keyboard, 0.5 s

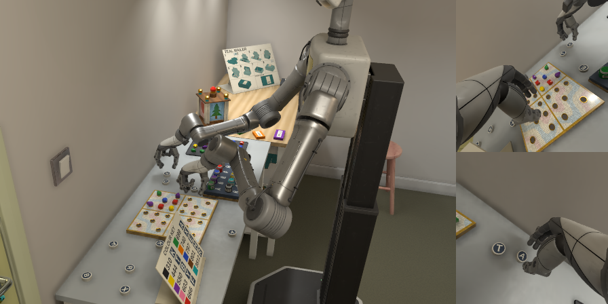R -227 938 1611, 1 100 0, -98 1 18, 39, tips 14 23 134, 26 78 135, 7 78 136, -11 44 71. L -89 849 1288, 0 100 1, 93 1 -36, 37, tips 14 -24 134, 26 -78 135, 7 -78 135, -11 -44 71. Base. Camera 990, 2 47 88, 100 -4 0

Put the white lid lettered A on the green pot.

R> a3 f33 s2 x10 thumb 1 6 0 index 0 -4 0 middle 0 -6 0
